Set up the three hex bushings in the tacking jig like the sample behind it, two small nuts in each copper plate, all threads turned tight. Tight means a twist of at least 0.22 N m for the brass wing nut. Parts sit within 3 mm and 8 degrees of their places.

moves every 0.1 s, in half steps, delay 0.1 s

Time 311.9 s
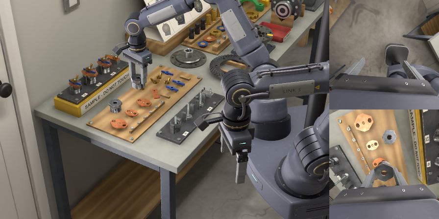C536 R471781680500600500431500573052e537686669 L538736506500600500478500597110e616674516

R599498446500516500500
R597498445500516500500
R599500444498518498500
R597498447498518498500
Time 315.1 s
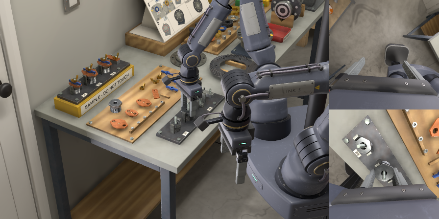C536 R515800656500600500453500588052e556676667 L538736506500600500478500597110e615674516

hold
R502500500500500500510
hold
hold
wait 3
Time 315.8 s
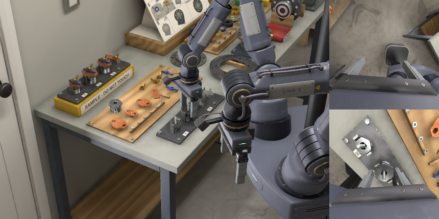C536 R515801656500600500453500588062e556676667 L538736506500600500478500597110e615674516

R502488500
R502468500
R498446500
R494430501500502500500
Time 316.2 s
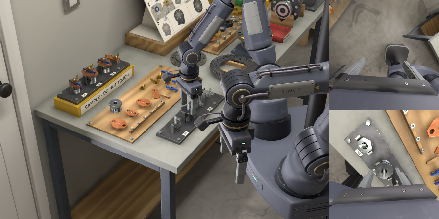C536 R515796656500600500453500588062e559675667 L538736506500600500478500597110e615674516

R475440506500506500500
R446466512500508500500
R418488518500512500500
R402502520500514500500
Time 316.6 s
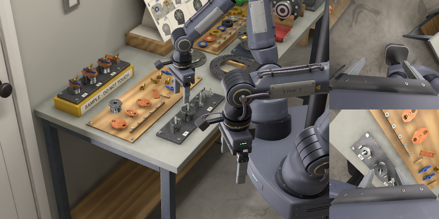C536 R506786658500600500457500590062e565674668 L538736506500600500478500597110e616674516

R394506523500516500500
R391506525500516500500
R392504523500516502500
R392504523500516502500
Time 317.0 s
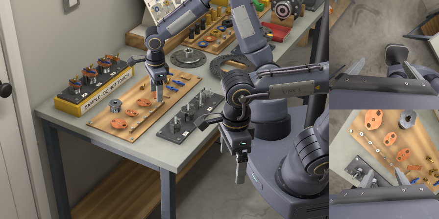C536 R483787663501600500468500595062e547679665 L538736506500600500478500597110e616674516

R394504523500516502500
R394504523502516502500
R398510521502516502500
R410518519500514500500
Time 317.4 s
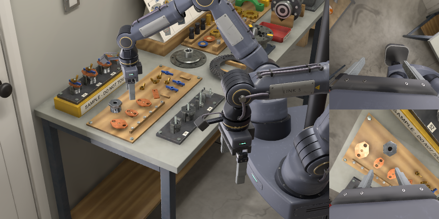C536 R459788668500600500480500598062e529689663 L538736506500600500478500597110e616674516

R437522515500510502500
R464524509
R486516502
R496510499
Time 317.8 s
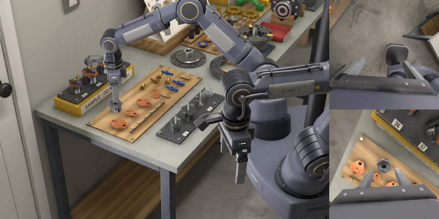C536 R447794670500600500486500599062e518700663 L538736506500600500478500597110e616674516

hold
hold
hold
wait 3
R502516500500502500500
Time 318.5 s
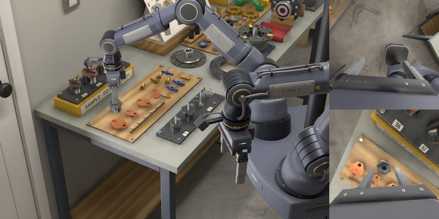C536 R447795670500600500486500599062e517701662 L538736506500600500478500597110e616674516

R502532500
R504534501
R502526500
R502514500
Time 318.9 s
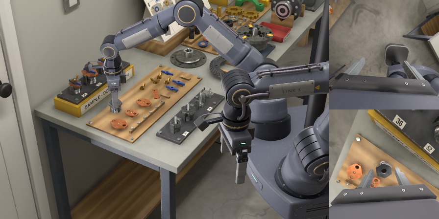C536 R447800670500600500487500599062e515703663 L538736506500600500478500597110e616674516

R502506498
hold
hold
R502498500500500500460
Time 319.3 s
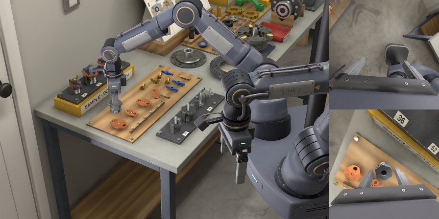C536 R447802670500600500487500599062e514704663 L538736506500600500478500597110e616674516

R502498500500500500460
R502498500500500500460
R502498500500500500460
R502498500500500500460
R502498500500500500490
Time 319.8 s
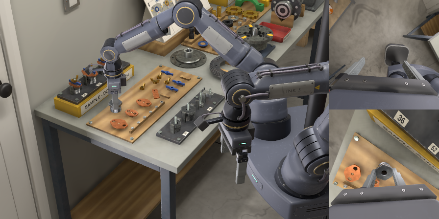C536 R447802670500600500487500599046e514704663 L538736506500600500478500597110e616674516

R502498500500500500490
R502498500500500500490
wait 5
R502478500
R504454501
R516424500500498500500
R536410501500494500500
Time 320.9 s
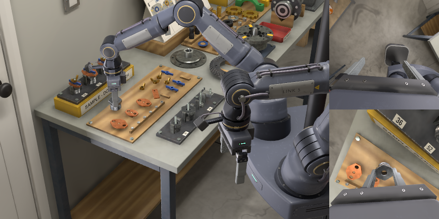C536 R447798670500600500487500599045e516702663 L538736506500600500478500597110e616674516

R566422504500492500500
R592446505500490500500
R606474507500486500500
R612490508500486500500
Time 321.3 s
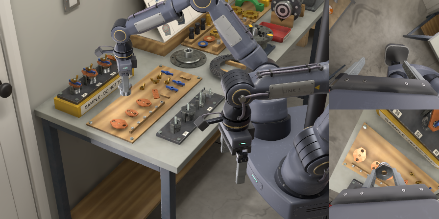C536 R460783671500600500481500598045e530689664 L538736506500600500478500597110e616674516

R614498507500486498500
R616500507500486498500
R616500507500486500500
R614498509500486500500
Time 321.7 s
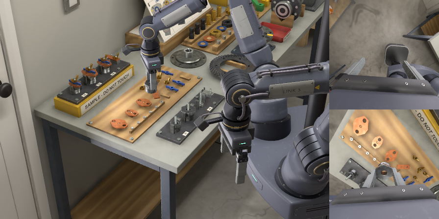C536 R484782672500600500471500596045e549679667 L538736506500600500478500597110e616674516

R614498507500486498500
R612498506500486498500
R610498508500486500500
R604500507500488500500
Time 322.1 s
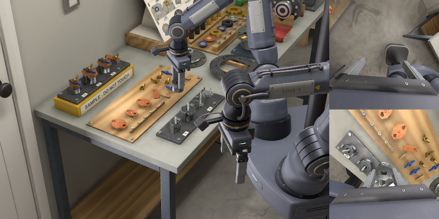C536 R509782674500600500460500592045e569674669 L538736506500600500478500597110e615674516

R582508504500490498500
R554520504500494498500
R526540504
R508550501500498500500
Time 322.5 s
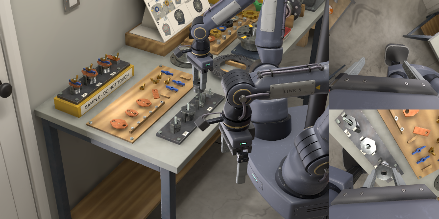C536 R526785675500600500454500589045e583673668 L538736506500600500478500597110e615674516

R502546500
R500530500
R502516500
R502506500
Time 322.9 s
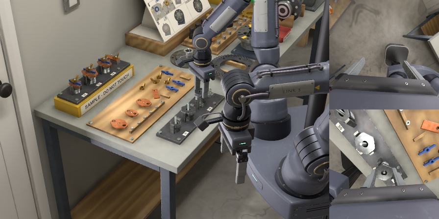C536 R527795675500600500453500588045e574673668 L538736506500600500478500597110e615674516

hold
hold
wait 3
R500500500
R502504500500502500500
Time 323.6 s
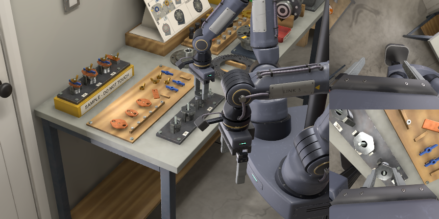C536 R527796675500600500453500588045e573674669 L538736506500600500478500597110e615674516

R502506500
R502508498
R502510498
R502510500
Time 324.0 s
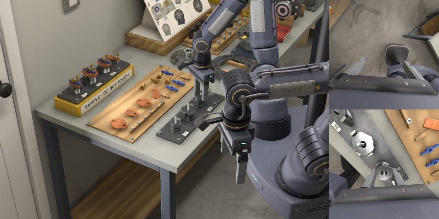C536 R527797675500600500454500589045e571674669 L538736506500600500478500597110e615674516

R500508500
R500508500
R502508500
R502508500
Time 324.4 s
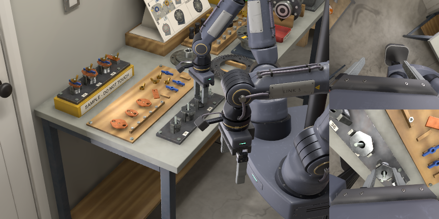C536 R527800675500600500454500589045e567674669 L538736506500600500478500597110e615674516

R502504500
hold
hold
R502500500500500500511
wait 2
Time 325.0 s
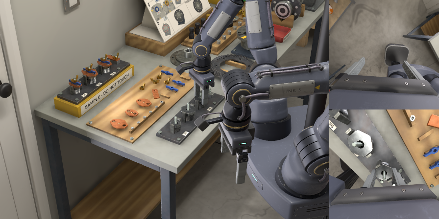C536 R527801675500600500454500589045e566675669 L538736506500600500478500597110e615674516

hold
hold
hold
R500488500
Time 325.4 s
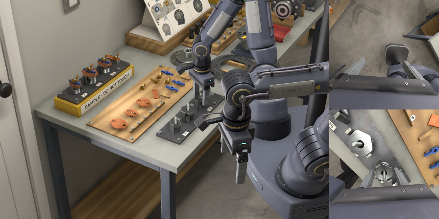C536 R527801675500600500454500589056e566675669 L538736506500600500478500597110e615674516

R500466500
R498444498
R494428497500498500500
R477438495500494500500
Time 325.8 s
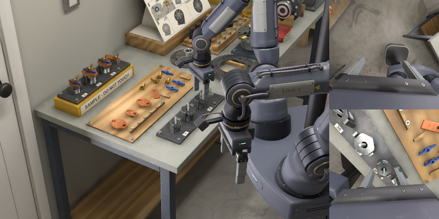C536 R527793675500600500454500589056e573673669 L538736506500600500478500597110e615674516

R449464489500488500500
R420488482500480500500
R398500479498476500500
R392504478498474500500
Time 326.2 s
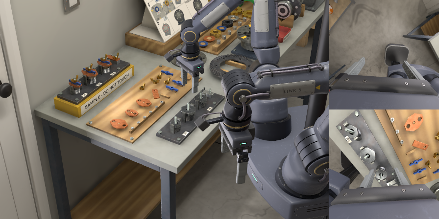C536 R513786672500600500444500583056e573673669 L538736506500600500478500597110e616674516

R390506476500474502500
R390506476500474502500
R392504476500474502500
R390506478500474502500
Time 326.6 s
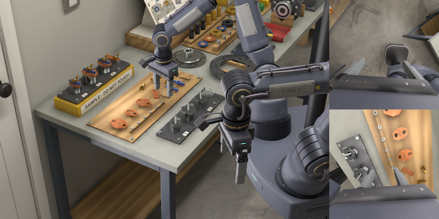C536 R492787668500600500431500572056e552678668 L538736506500600500478500597110e616674516

R390512478502474502500
R404524480500478500500
R426542483500484500500
R453548491500490502500
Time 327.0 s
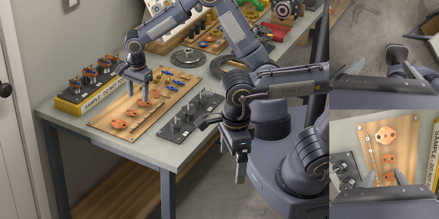C536 R467791663501600500418501557056e533687665 L538736506500600500478500597110e616674516

R478538497500494502500
R494522499
R502512500
R504504501
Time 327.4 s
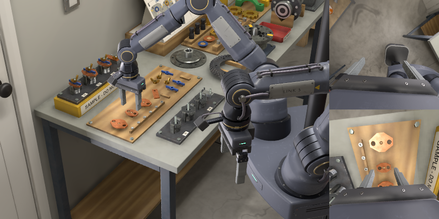C536 R462799662500600500415501553056e525693664 L538736506500600500478500597110e616674516

R502500500
hold
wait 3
R502514500
R502530498
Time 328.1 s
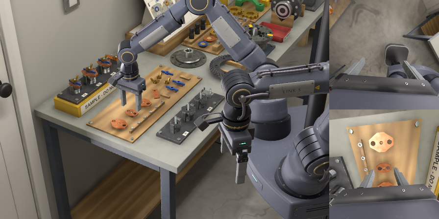C536 R462800662500600500416500553056e525693664 L538736506500600500478500597110e616674516

R502532498
R502524500
R502512500
R502506500
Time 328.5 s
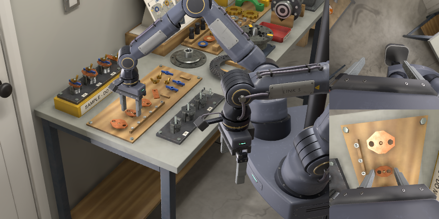C536 R462806661500600500416500554056e522696664 L538736506500600500478500597110e616674516

hold
hold
R502498500500500500460
R502498500500500500460
R502498500500500502460
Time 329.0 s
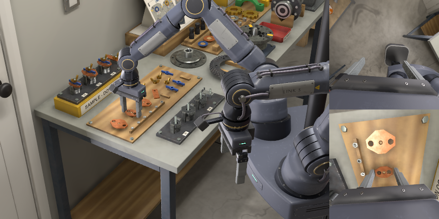C536 R462807662500600500416500554056e521696664 L538736506500600500478500597110e616674516

hold
R502498500502500500460
R502498498500500500490
R502498498500500500490
